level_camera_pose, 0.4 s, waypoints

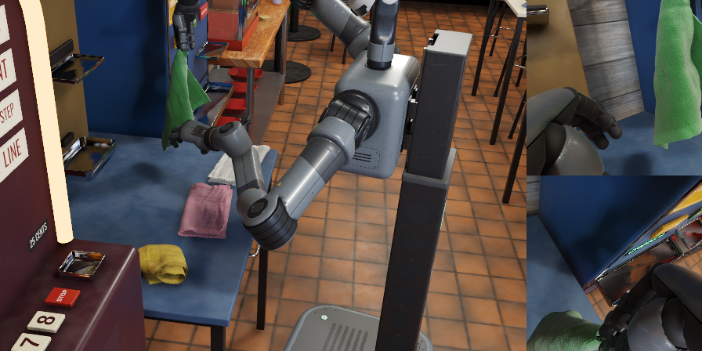R -217 573 1809, 7 95 -32, -24 33 91, 0, tips 16 37 124, 24 52 125, 6 50 126, -13 48 121. L -170 787 1603, -20 77 61, 85 44 -28, 55, tips 17 -11 123, 27 -82 125, 6 -82 125, -16 -82 121. Base. Camera 1705, 2 48 88, 100 -3 0
R446643702507595468476533591000t500500500i500500500m500500500r500500500 L457697651480577561585544472055t500500500i500500500m500500500r500500500 B500500500

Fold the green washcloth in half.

R446644702498590456499544590000t506537481i498479490m500487493 L458695650478572566591539487055i500501500
